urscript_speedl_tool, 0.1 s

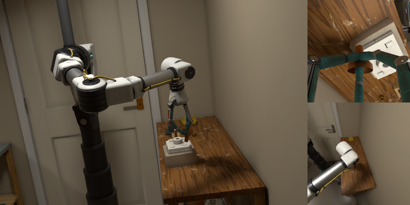R 77 471 1363, 8 98 20, -53 -13 84, 0, tips 0 -4 199, 5 3 199, -6 4 199. Base. Camera 633, -3 23 97, 99 12 0

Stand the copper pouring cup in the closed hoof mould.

speedl(in_tool([-0.001, 0.148, 0.033, -0.47, -0.77, -0.09]), a=5)
rq_move(253)
set_thumb([0.000, 0.000, 0.000])
set_index([0.000, 0.000, 0.000])
set_middle([0.000, 0.000, 0.000])
set_base([0.000, 0.000, 0.00])
